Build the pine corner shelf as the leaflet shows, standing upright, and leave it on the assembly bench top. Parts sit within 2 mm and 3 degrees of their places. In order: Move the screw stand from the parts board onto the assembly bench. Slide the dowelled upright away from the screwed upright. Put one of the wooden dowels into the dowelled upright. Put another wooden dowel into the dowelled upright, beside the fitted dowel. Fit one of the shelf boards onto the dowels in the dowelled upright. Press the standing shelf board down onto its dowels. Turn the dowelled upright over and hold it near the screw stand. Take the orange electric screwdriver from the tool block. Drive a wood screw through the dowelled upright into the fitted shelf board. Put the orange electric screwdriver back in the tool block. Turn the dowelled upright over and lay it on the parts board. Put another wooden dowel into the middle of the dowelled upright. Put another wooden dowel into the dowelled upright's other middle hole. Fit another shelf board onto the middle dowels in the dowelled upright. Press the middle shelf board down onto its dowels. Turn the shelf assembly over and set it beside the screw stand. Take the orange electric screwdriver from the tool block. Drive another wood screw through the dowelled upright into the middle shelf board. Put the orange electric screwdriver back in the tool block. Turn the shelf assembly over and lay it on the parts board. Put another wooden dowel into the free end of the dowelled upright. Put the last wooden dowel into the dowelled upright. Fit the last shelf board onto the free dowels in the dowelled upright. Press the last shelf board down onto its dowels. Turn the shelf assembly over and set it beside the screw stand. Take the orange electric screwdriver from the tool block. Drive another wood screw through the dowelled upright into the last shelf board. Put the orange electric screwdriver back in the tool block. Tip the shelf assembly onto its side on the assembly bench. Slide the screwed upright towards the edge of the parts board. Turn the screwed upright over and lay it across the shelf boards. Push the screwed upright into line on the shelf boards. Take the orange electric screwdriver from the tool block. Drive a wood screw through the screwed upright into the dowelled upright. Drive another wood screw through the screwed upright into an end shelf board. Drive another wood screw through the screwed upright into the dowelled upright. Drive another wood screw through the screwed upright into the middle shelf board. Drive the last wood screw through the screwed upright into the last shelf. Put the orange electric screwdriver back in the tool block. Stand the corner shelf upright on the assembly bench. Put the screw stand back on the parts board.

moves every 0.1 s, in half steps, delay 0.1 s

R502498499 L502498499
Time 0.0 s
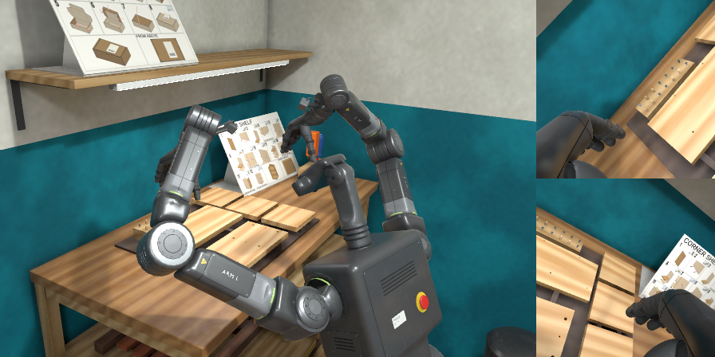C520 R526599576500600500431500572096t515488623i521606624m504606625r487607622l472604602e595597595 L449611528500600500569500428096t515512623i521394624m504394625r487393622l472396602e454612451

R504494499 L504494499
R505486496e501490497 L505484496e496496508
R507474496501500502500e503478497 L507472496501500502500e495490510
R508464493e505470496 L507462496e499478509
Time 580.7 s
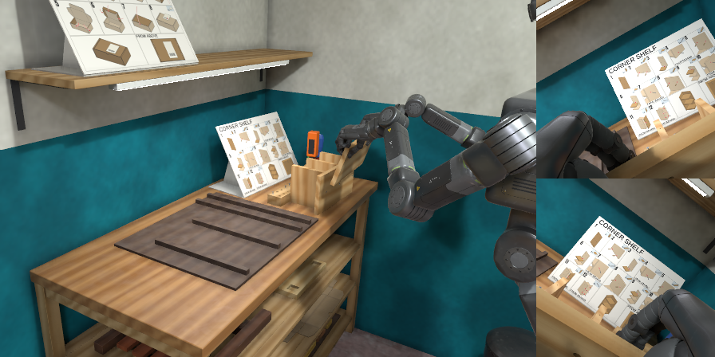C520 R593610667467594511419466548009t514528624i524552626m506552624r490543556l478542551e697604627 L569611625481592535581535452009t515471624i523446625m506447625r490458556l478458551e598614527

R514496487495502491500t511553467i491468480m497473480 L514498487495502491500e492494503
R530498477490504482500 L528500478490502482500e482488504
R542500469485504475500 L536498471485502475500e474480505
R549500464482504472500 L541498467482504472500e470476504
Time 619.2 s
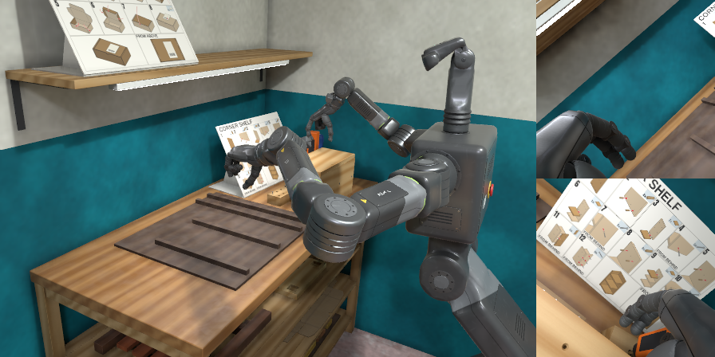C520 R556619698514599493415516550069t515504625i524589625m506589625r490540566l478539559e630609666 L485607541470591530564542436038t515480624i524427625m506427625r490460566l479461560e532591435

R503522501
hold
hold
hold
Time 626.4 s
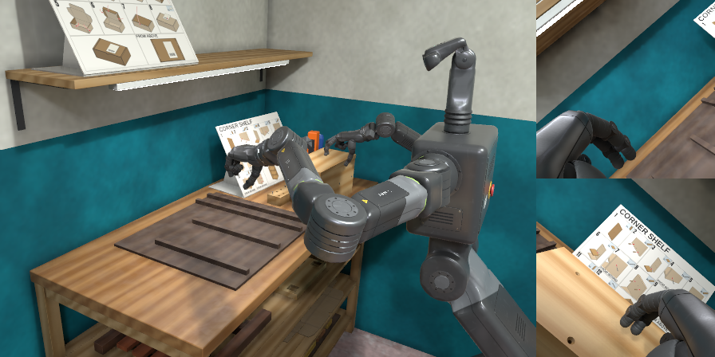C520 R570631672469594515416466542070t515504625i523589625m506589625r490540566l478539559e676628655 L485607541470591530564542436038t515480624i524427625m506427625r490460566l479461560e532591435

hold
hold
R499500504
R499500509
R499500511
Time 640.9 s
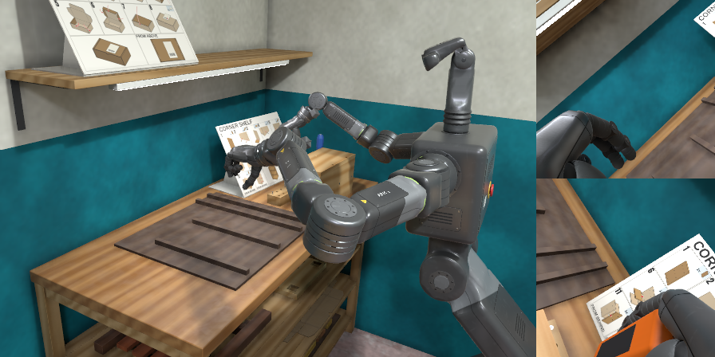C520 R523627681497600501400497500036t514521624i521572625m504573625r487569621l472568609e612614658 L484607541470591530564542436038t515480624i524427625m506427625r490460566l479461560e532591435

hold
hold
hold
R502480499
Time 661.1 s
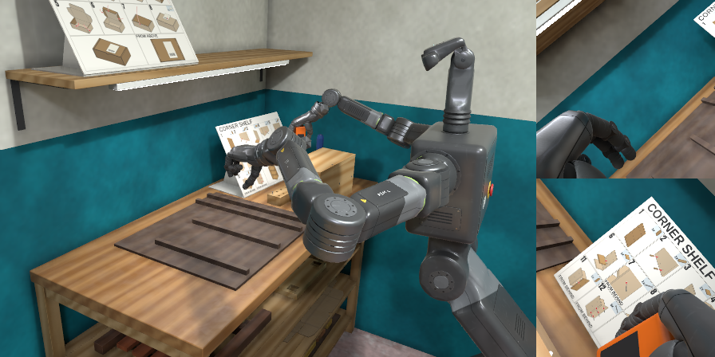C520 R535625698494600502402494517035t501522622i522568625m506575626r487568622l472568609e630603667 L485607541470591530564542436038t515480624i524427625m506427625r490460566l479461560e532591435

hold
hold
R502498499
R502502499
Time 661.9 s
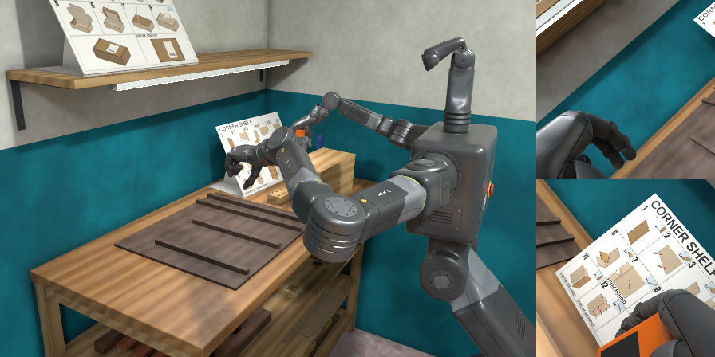C520 R535627698494600503402494517035t501522622i522568625m506575626r487568622l472568609e631604667 L485607541470591530564542436038t515480624i524427625m506427625r490460566l479461560e532591435

R502506499
hold
hold
hold
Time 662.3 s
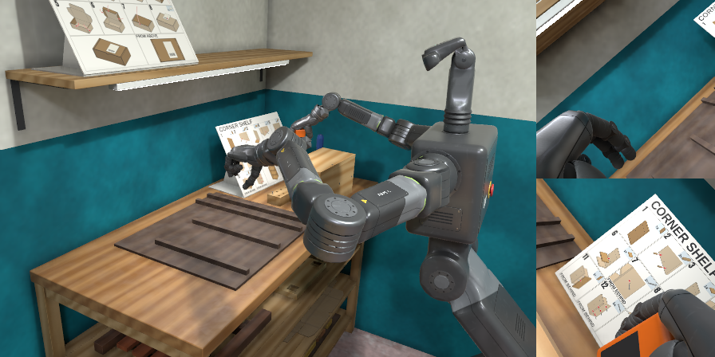C520 R535627697494600503402493517035t501522622i522568625m506575626r487568622l472568609e631604667 L485607541470591530564542436038t515480624i524427625m506427625r490460566l479461560e532591435

hold
R503478501
R503448501
R502412499
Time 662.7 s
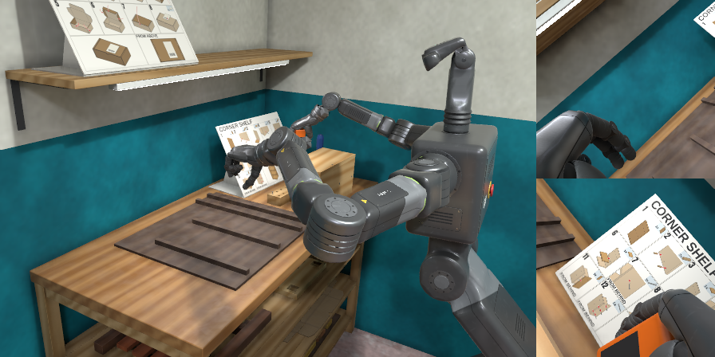C520 R535626698494600503402494517035t501522622i522569625m506575626r487568622l472568609e631604667 L485607541470591530564542436038t515480624i524427625m506427625r490460566l479461560e532591435

R506394498
R513386500
R520386504
R531392510
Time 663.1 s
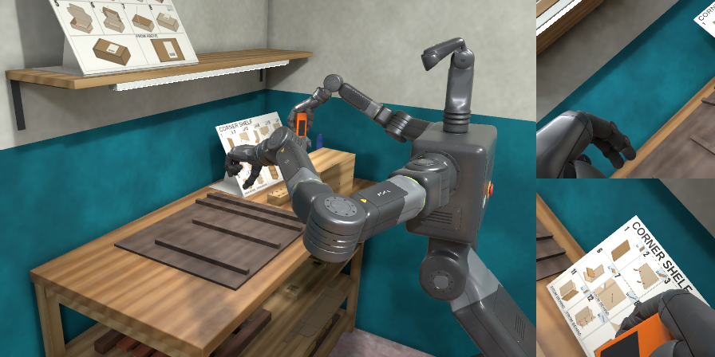C520 R536607698494600503402493517035t501522622i522568625m506575626r487568622l472568609e627595667 L485607541470591530564542436038t515480624i524427625m506427625r490460566l479461560e532591435

R542396513
R556400517
R567408522
R578420524e528452503
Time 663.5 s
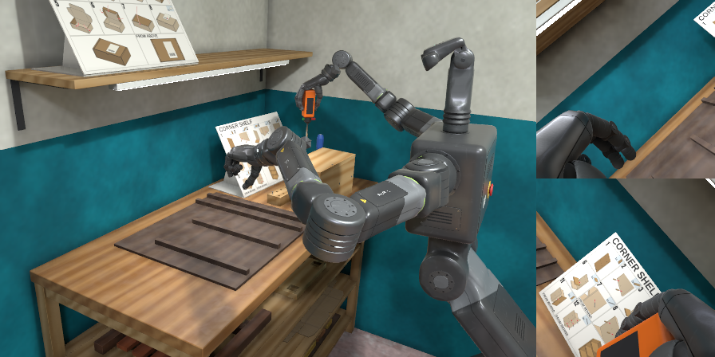C520 R544586701494600503402494517035t501522622i522568625m506575626r487568622l472568609e626584667 L484607541470591530564542436038t515480624i524427625m506427625r490460566l479461560e532591435

R585438526
R588472527
R578504524499500498500
R550530517
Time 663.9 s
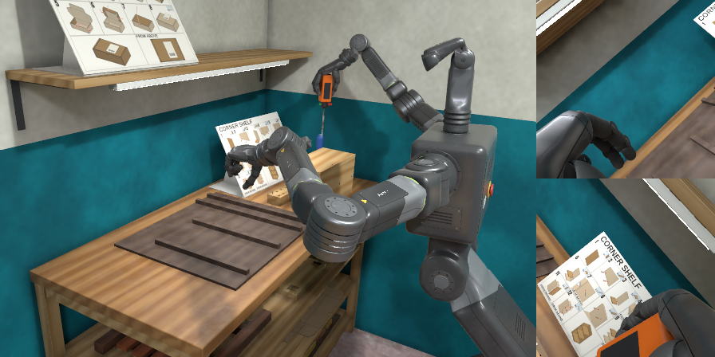C520 R561574706494600503402493517035t501522622i522568625m506575626r487568622l472568609e634578668 L485607541470591530564542436038t515480624i524427625m506427625r490460566l479461560e532591435

R523540505
R505528496
hold
hold
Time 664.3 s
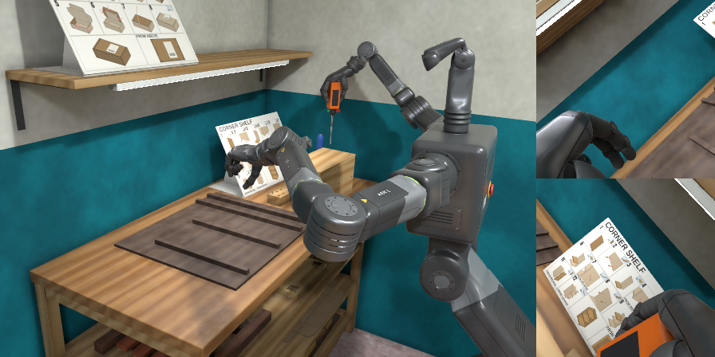C520 R568581709495600502402494517035t501522622i522568625m506575626r487568622l472568609e641583670 L485607541470591530564542436038t515480624i524427625m506427625r490460566l479461560e532591435

R501494497
hold
R501496497
R501504497
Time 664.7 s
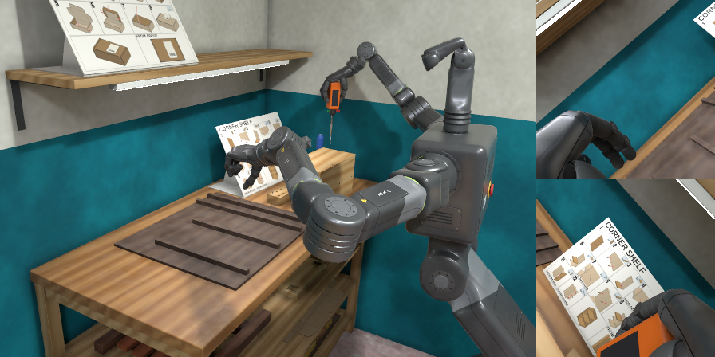C520 R568581709495600502402494517035t501522622i522568625m506575626r487568622l472568609e641583670 L485607541470591530564542436038t515480624i524427625m506427625r490460566l479461560e532591435

R501514497503500501500
R503516497
R503512497501502502500
R503504497
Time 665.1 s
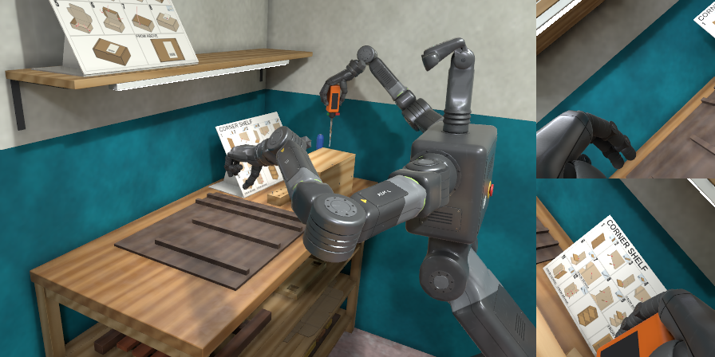C520 R568584709494600503402494517035t501522622i522568625m506575626r487568622l472568609e643585670 L485607541470591530564542436038t515480624i524427625m506427625r490460566l479461560e532591435

hold
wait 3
R501498497
R501502497
R501504497
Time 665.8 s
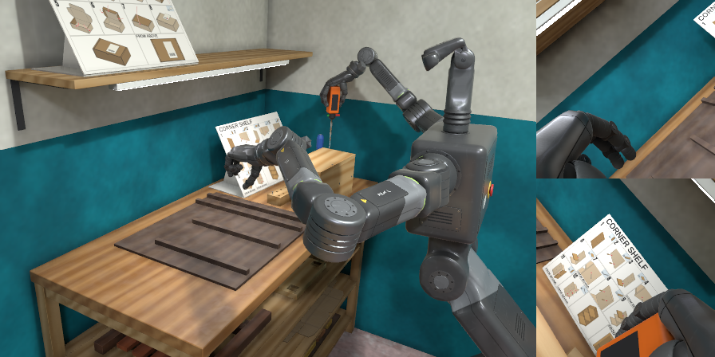C520 R568585709494600503402493518035t501522622i522568625m506575626r487568622l472568609e644586670 L485607541470591530564542436038t515480624i524427625m506427625r490460566l479461560e532591435

R501504497
R501504497
R501506497
R501506497
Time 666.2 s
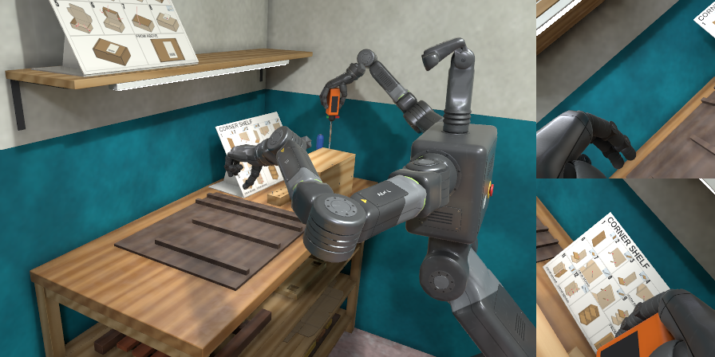C520 R568587709494600503402493518035t501522622i522568625m506575626r487568622l472568609e644588670 L485607541470591530564542436038t515480624i524427625m506427625r490460566l479461560e532591435

R503506497
R503504497
R501504497
R501502497
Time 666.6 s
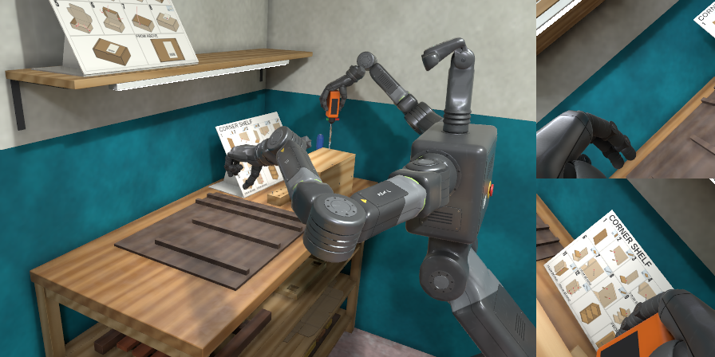C520 R568590709494600503402493518035t501522622i522568625m506575626r487568622l472568609e646589670 L485607541470591530564542436038t515480624i524427625m506427625r490460566l479461560e532591435

hold
hold
hold
hold
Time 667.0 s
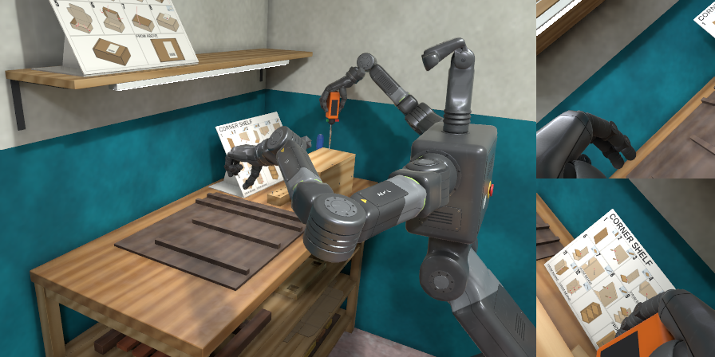C520 R568591709494600503402493518035t501522622i522568625m506575626r487568622l472568609e646589670 L485607541470591530564542436038t515480624i524427625m506427625r490460566l479461560e532591435

hold
R501494496
hold
hold
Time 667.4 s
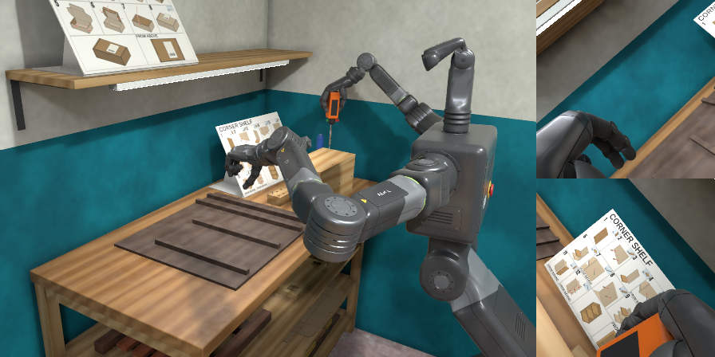C520 R568591709494600503402493518035t501522622i522568625m506575626r487568622l472568609e646589670 L485607541470591530564542436038t515480624i524427625m506427625r490460566l479461560e532591435

hold
R501498497
R501502497
R501508497
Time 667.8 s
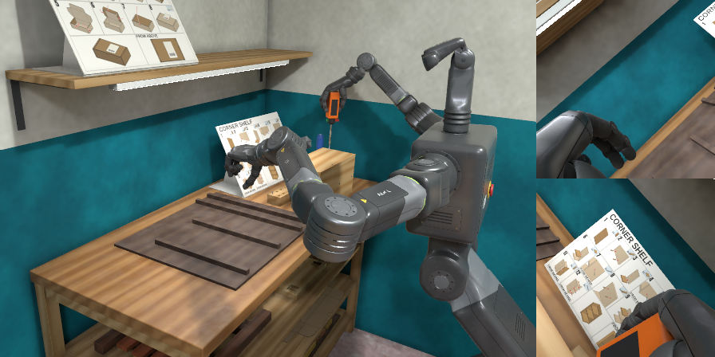C520 R568591709494600503402493518035t501522622i522568625m506575626r487568622l472568609e646589670 L485607541470591530564542436038t515480624i524427625m506427625r490460566l479461560e532591435

R501510497
R501514497
R502514499
R501516502
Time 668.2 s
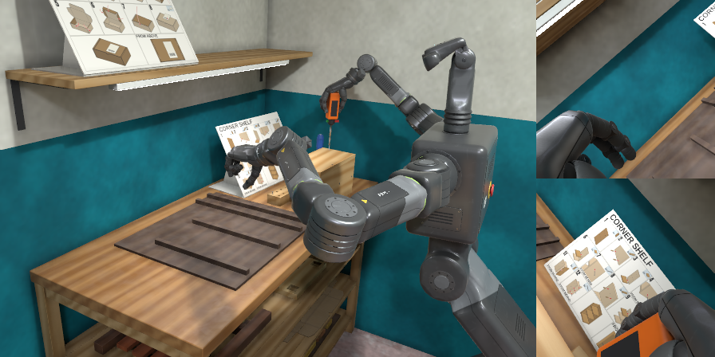C520 R568591708493600504402492518035t501522622i522568625m506575626r487568622l472568609e647590670 L485607540470591530564542436038t515480624i524427625m506427625r490460566l479461560e532591435

R501516504499500498500
hold
Rt509526494i499489497
R499516503
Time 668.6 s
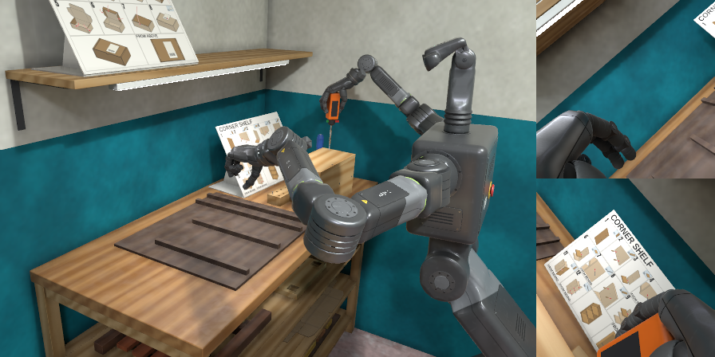C520 R568592708493600504402492517034t500522622i522568625m506575626r487568622l472568609e647590670 L485607540470591530564542436038t515480624i524427625m506427625r490460566l479461560e532591435

hold
hold
hold
hold
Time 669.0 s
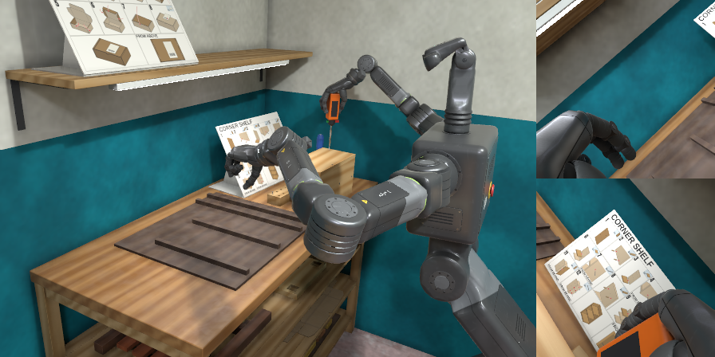C520 R568592708493600504402492517034t500522622i522568625m506575626r487568622l472568609e647591670 L485607540470591530564542436038t515480624i524427625m506427625r490460566l479461560e532591435

R501516502
Rt510526494
hold
R499516504
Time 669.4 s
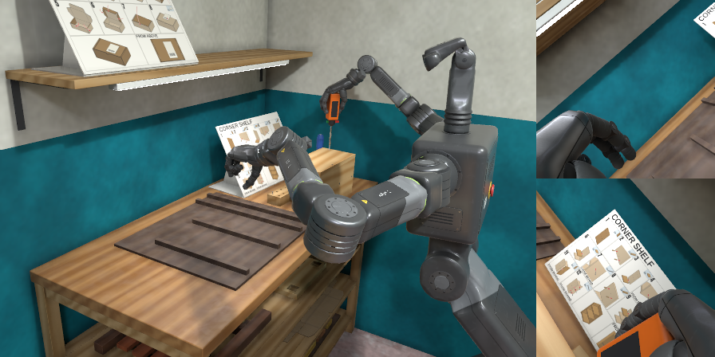C520 R568592708493600504402492517034t500522622i522568625m506575626r487568622l472568609e647591670 L485607540470591530564542436038t515480624i524427625m506427625r490460566l479461560e532591435

hold
hold
hold
R501516502
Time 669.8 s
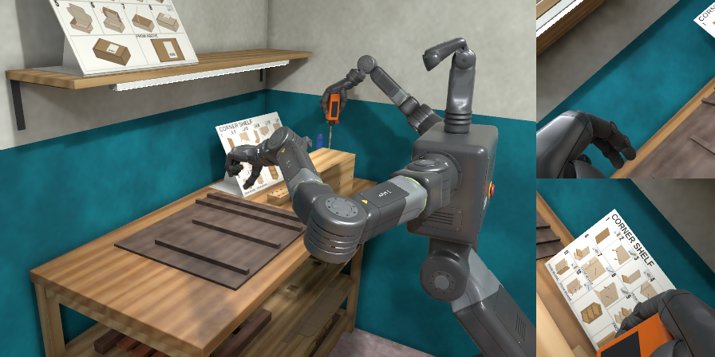C520 R568592708493600504402492517035t500522622i522568625m506575626r487568622l472568609e647591670 L485607540470591530564542436038t515480624i524427625m506427625r490460566l479461560e532591435

hold
hold
R499516504t511526494
hold
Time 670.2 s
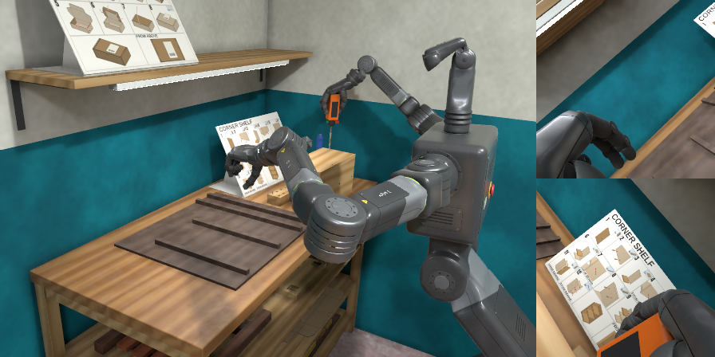C520 R568592708493600504402492517035t500522622i522568625m506575626r487568622l472568609e648591670 L485607540470591530564542436038t515480624i524427625m506427625r490460566l479461560e532591435

R499516503
hold
hold
hold
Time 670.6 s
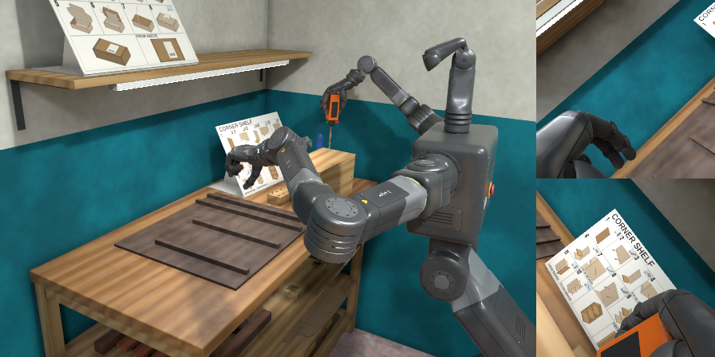C520 R568593708493600504402492517035t501522622i522568625m506575626r487568622l472568609e647591670 L485607540470591530564542436038t515480624i524427625m506427625r490460566l479461560e532591435

R501520502
R501524502
R499530504
R499534504
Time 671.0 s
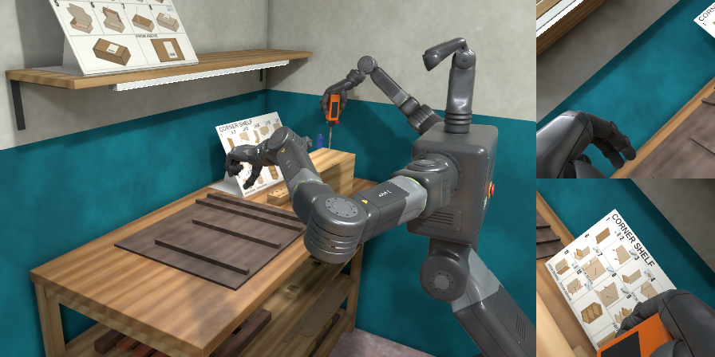C520 R568593708493600505402492517035t500522622i522568625m506575626r487568622l472568609e648591670 L485607540470591530564542436038t515480624i524427625m506427625r490460566l479461560e532591435

R499538504t516527494i498488497m499489497
R498540507
R498542507
hold
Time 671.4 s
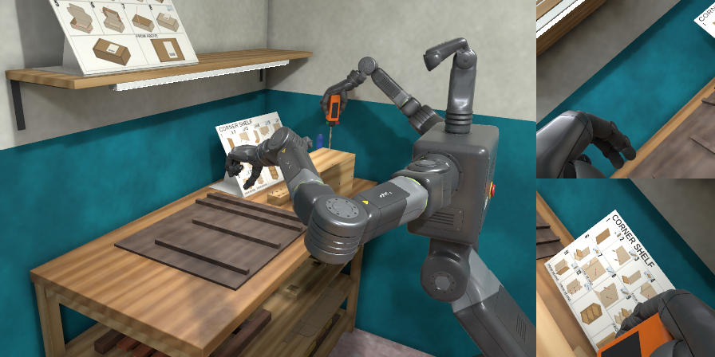C520 R568593707492600506402491517035t501521622i522568625m506575626r487568622l472568609e649592670 L485607540470590530564543436038t515480624i524427625m506427625r490460566l479461560e532591435

R499542509
R497544510
hold
R498544507
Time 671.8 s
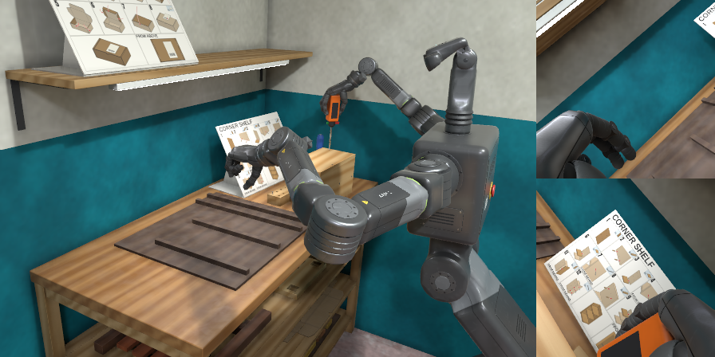C520 R568594707492599506402491517035t501521622i522568625m506574626r487568622l472568609e649592670 L485607540470591530564543436038t515480624i524427625m506427625r490460566l479461560e532591435

hold
R499544509
R499544509
R499546509
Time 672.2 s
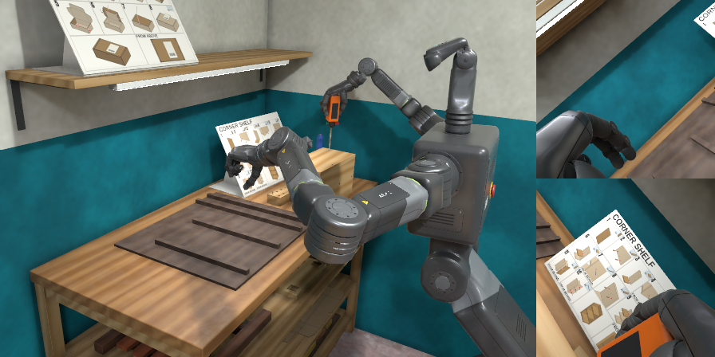C520 R568594707492599506402491517035t501521622i522568625m506574626r487568622l472568609e649592670 L485607540470590530564543436038t515480624i524427625m506427625r490460566l479461560e532591436

hold
hold
hold
R498544507
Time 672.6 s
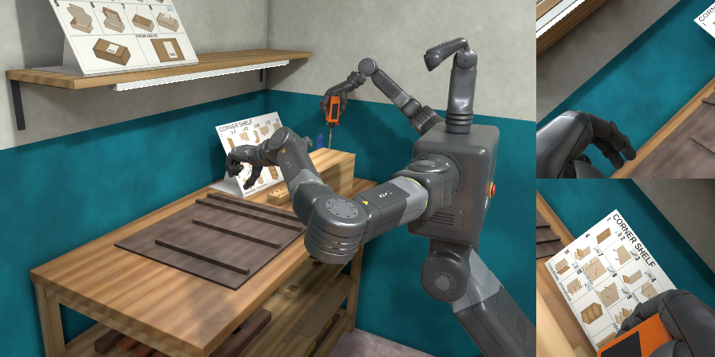C520 R568594707492599506402491517035t501521622i522568625m506574626r487568622l472568609e649592670 L485607540470590530564543436038t515480624i524427625m506427625r490460566l479461560e532591436

R498546507
hold
hold
hold
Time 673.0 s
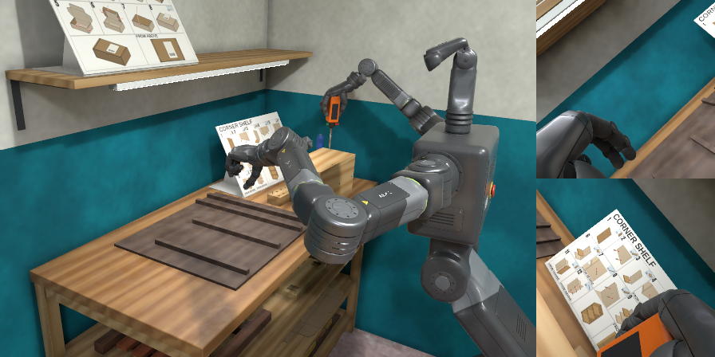C520 R568595707492599506402491517035t500521622i522567625m506574626r487568622l472568609e649593670 L485607540470590530564543436038t515480624i524427625m506427625r490460566l479461560e532591436

R499544509
R499544509
R499546509
hold
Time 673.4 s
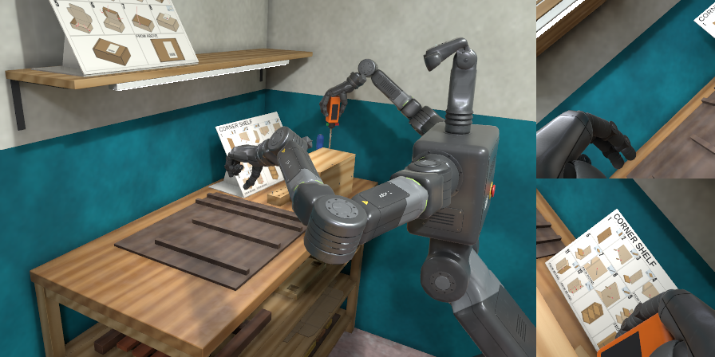C520 R568595707492599506402491516035t500521622i522567625m506574626r487568622l472568609e649593670 L485607540470590530564543436038t515480624i524427625m506427625r490460566l479461560e532591436

hold
hold
R499544509
hold
